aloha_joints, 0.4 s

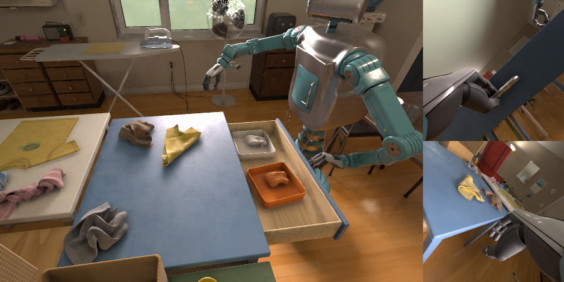R joints 67 51 -60 107 50 -56 29, 588 -196 218, 16 7 -99, 90 41 17, 24, tips 15 27 125, 21 67 125, 4 67 125. L joints -12 57 -78 98 -104 -97 139, 203 307 33, 82 0 -57, -57 0 -82, 0, tips 15 -44 123, 21 -55 125, 4 -53 125. Torso joints 250. Base. Camera 781 958 785, -13 -77 -63, -99 16 1
[-0.217, 0.994, -1.367, 1.706, -1.822, -1.699, 2.432, 0.00, 0.015, -0.044, 0.123, 0.021, -0.055, 0.125, 0.004, -0.053, 0.125, 1.168, 0.886, -1.051, 1.859, 0.868, -0.975, 0.515, 0.25, 0.015, 0.027, 0.125, 0.021, 0.067, 0.125, 0.004, 0.067, 0.125, 0.250, 0.000, 0.000, 0.000]

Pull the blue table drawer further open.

[-0.221, 0.998, -1.369, 1.724, -1.827, -1.699, 2.420, 0.00, 0.015, -0.042, 0.123, 0.021, -0.056, 0.125, 0.004, -0.054, 0.125, 1.167, 0.887, -1.051, 1.860, 0.868, -0.974, 0.515, 0.25, 0.015, 0.027, 0.125, 0.021, 0.067, 0.125, 0.004, 0.067, 0.125, 0.250, 0.000, 0.000, 0.001]
